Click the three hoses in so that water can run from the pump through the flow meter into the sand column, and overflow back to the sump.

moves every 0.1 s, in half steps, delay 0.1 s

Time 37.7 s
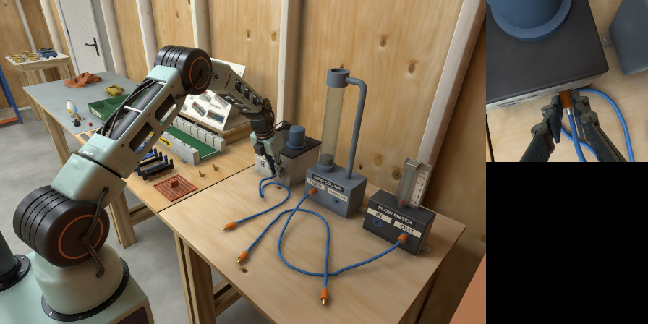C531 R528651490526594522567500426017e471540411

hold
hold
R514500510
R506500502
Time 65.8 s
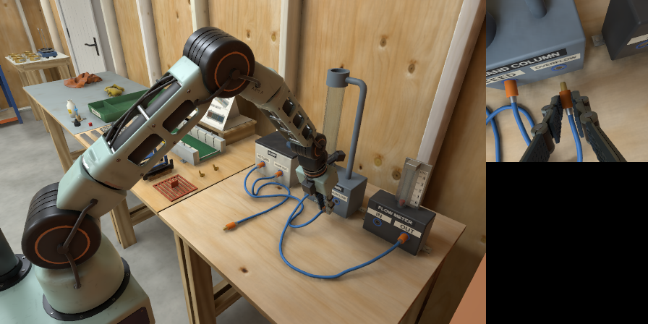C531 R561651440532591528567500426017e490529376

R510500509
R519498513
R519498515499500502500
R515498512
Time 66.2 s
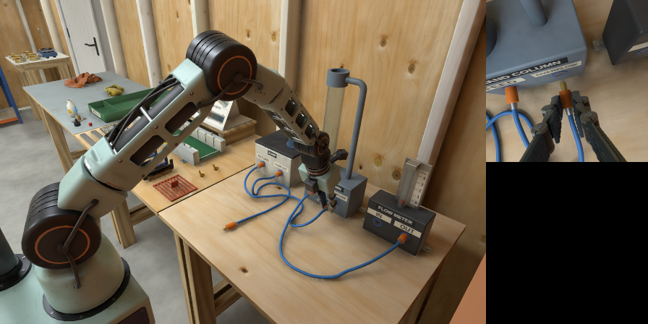C531 R564650442531591528567500426017e492531377

R513500512
R513500512
R515500514
R517500515
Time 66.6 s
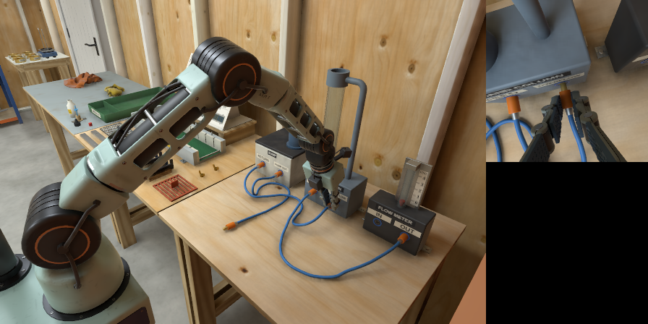C531 R567651445530591528567500426017e494534378

R521498516
R523498516
R524498519
R526500519503500495500
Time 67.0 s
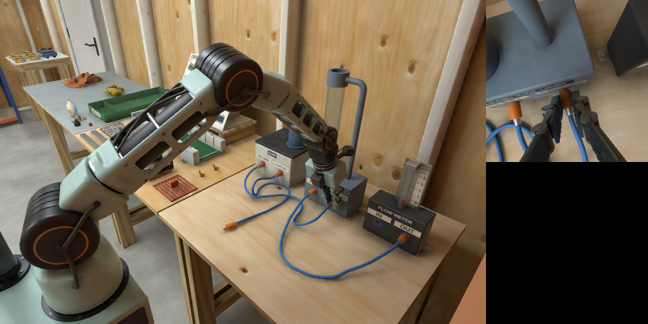C531 R569651446529592527567500426017e495536379

R521498516
R523498516
hold
hold
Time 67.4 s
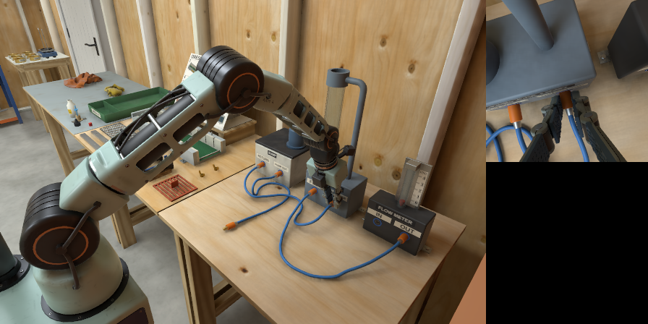C531 R569651446529592526567500426017e495537380

R514498510
R506500502
R501498498
R499498496
R497498495
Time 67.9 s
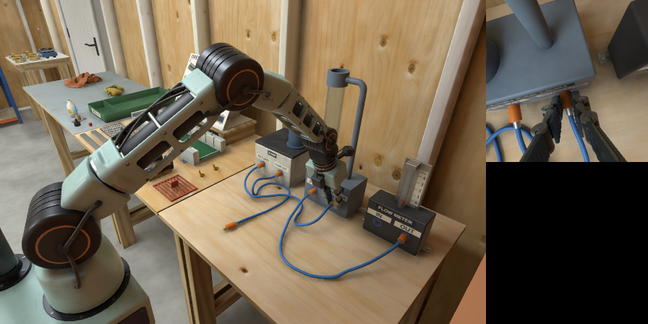C531 R569651446531591528567500426017e494535379

hold
hold
R499498496500500500523
R501498498
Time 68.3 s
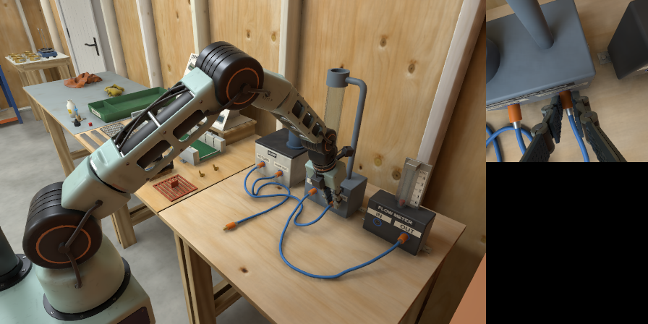C531 R569651446531591528567500426017e494535379

R502498501
R500496500
R495484495500496500500
R488470491500490500500
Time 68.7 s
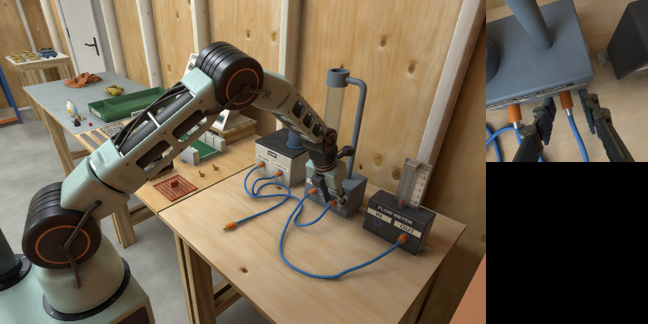C531 R568650446531591528567500426040e494534378

R484468490500480500500
R482472491499468502500
R480476490498464501500
R475478491499464502500
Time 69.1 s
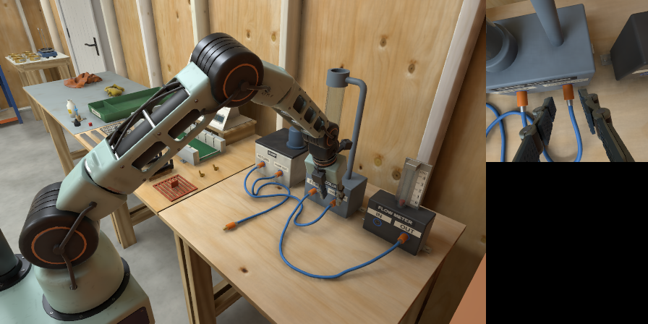C531 R565643443525591533580500440040e495531368

R471484494499464502500
R469490492499462502500
R466494495499462502500e518510455
R466496497499464502500
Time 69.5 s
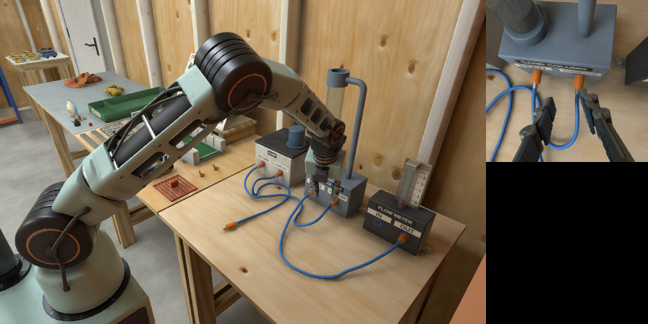C531 R558640442515591538593500464040e498531358

R468500498499464502500
R466504497499464502500
R466504497500464500500
R466504497500464500500
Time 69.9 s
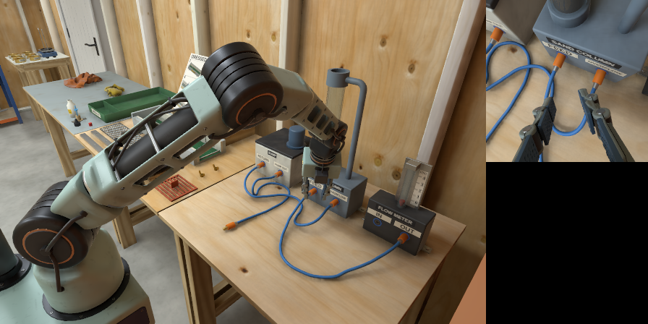C531 R551640441504592540600500491040e500533353

R466506497499464502500
R465506499499464502500
R465504499500464500500
R465506499498464499500
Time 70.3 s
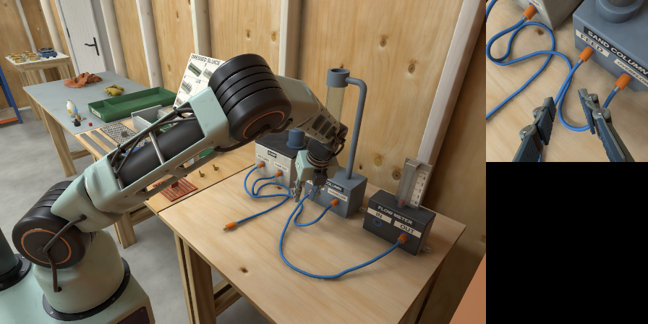C531 R543641441493592539598500518040e503537349

R466506497498462501500
R466504497499464502500
R466504495500464500500
R466504497498464499500
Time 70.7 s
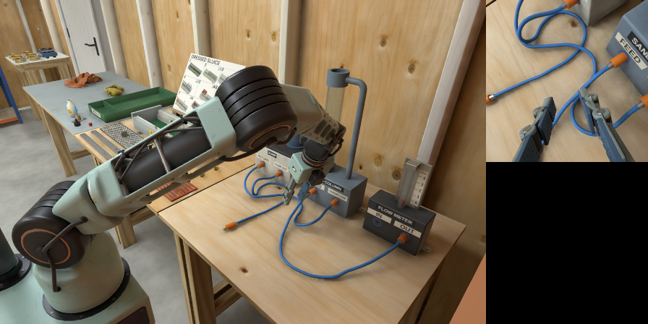C531 R536642440483592535589500545040e505540349

R465506499498464499500
R465506499500464500500
R466506497500464500500
R468506498498464499500
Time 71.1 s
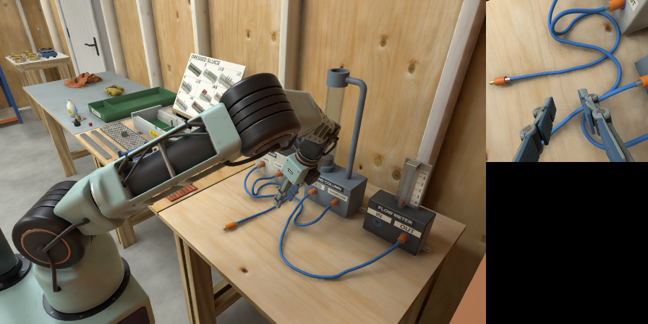C531 R528643439475593528574499568040e506542350

R466504497498464499500
R466504497500464500500e508516508
R466504497500464500500e508518508
R468506498498464499500
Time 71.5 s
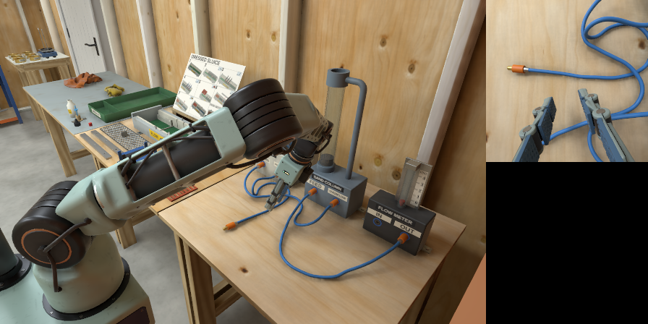C531 R521644439469593520552499585040e507545352

R466506497498464499500
R466504497500464500500
R466504495500464500500
R468504498500464500500
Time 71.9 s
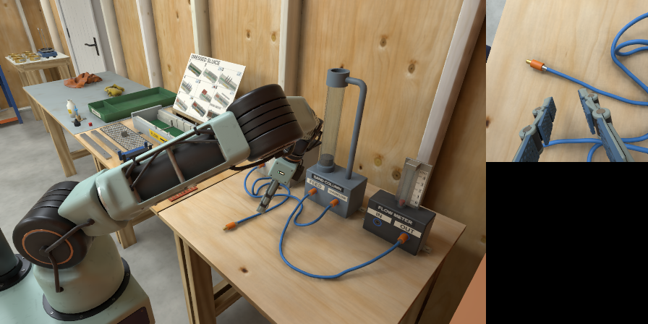C531 R513645438465593510527500596040e508547355

R466506497500464500500
R466506497498464499500
R466504497498464499500
R468504498500462500500
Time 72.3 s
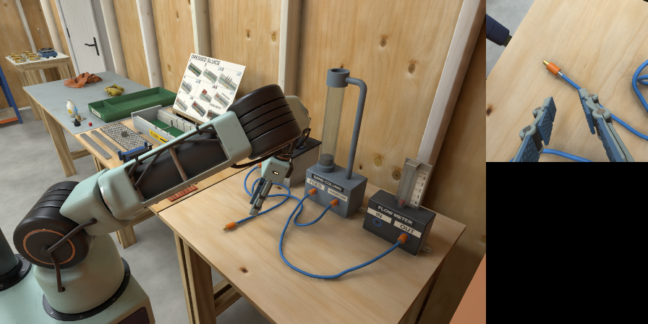C531 R506647437464593500499500600040e508548360

R468504498500464500500
R468504496501464498500
R466506497501464498500
R468506498500466500500
